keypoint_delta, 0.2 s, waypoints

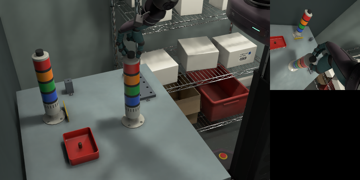R -21 535 909, 2 100 1, -85 1 53, 34, tips 15 22 124, 23 71 125, 6 72 125, -10 40 66, -21 39 60. Base. Camera 833, -1 60 80, 100 2 0

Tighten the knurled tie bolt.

R502498497507500540483499460t500500500i500500500m499501500r500500500l500500500 B500500500
